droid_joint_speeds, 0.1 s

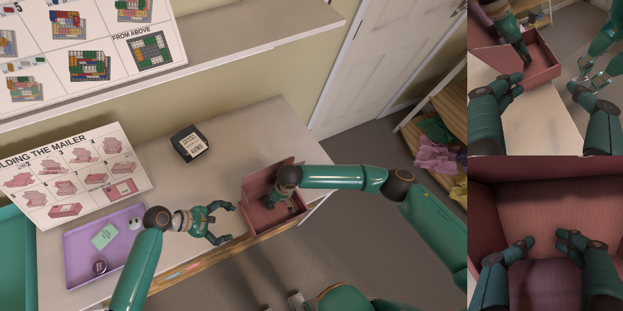R joints 75 33 -66 84 71 -88 -26, 486 -61 19, 0 0 -100, 0 100 0, 32, tips 0 -25 145, 12 24 146, -12 24 146. L joints 62 62 -51 87 126 -73 -5, 461 148 137, -20 -75 -63, -88 42 -21, 69, tips 0 44 146, 12 -43 147, -12 -43 147. Torso joints 474. Base. Camera 285 199 891, 45 -19 -87, -41 -91 -1

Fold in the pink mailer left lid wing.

[0.00, 0.00, 0.00, 0.00, 0.00, 0.00, 0.00, 0.72, 0.000, 0.000, 0.000, 0.000, 0.000, 0.000, 0.000, 0.000, 0.000, 0.00, 0.00, 0.00, 0.00, 0.00, 0.00, 0.00, 0.45, 0.000, 0.000, 0.000, 0.000, 0.000, 0.000, 0.000, 0.000, 0.000, 0.000, 0.000, 0.000, 0.00]
